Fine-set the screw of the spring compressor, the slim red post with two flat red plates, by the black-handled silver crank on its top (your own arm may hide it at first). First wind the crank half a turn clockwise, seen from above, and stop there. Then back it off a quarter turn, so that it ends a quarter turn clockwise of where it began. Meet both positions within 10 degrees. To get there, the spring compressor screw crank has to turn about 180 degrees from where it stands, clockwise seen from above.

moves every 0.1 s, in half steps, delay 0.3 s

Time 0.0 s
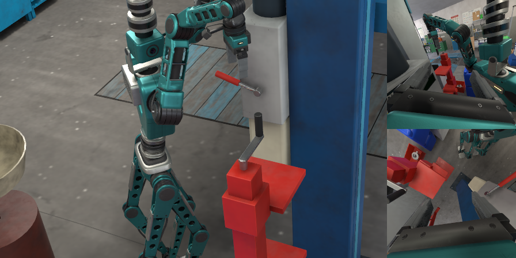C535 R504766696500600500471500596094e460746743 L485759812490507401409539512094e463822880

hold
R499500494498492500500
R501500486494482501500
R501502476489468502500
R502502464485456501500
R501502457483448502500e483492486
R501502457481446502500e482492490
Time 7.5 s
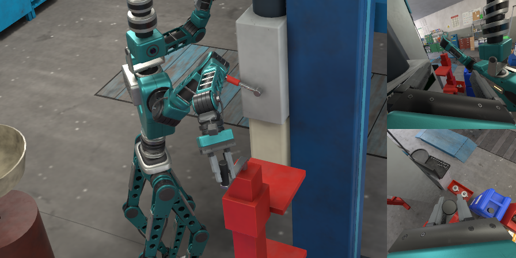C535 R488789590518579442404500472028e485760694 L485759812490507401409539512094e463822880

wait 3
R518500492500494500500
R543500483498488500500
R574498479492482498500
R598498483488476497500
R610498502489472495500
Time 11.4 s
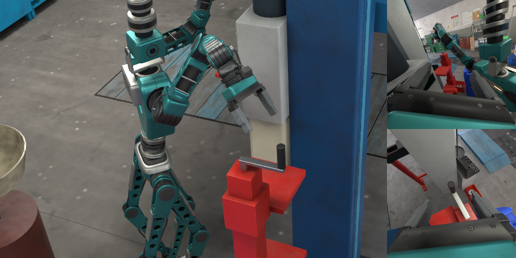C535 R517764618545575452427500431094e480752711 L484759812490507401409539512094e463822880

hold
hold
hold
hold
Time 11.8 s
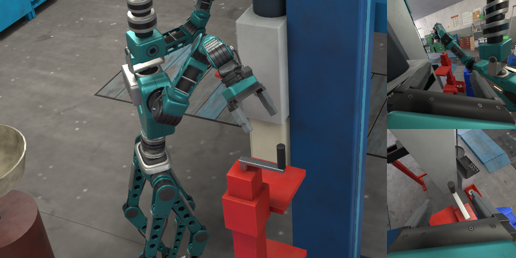C535 R517764618545575452427500431094e480752711 L484759812490507401409539512094e463822880

hold
hold
hold
hold
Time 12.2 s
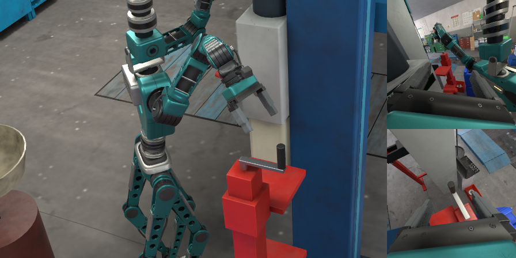C535 R517764618545575452427500431094e480752711 L484759812490507401409539512094e463822880

hold
hold
hold
hold
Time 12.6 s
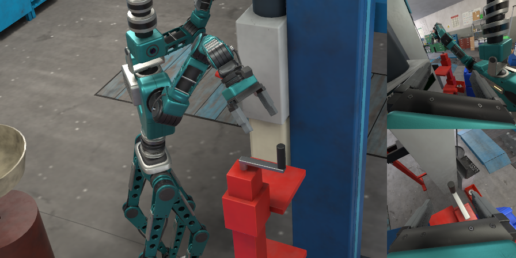C535 R517764618545575452427500431094e480752711 L485759812490507401409539512094e463822880

done
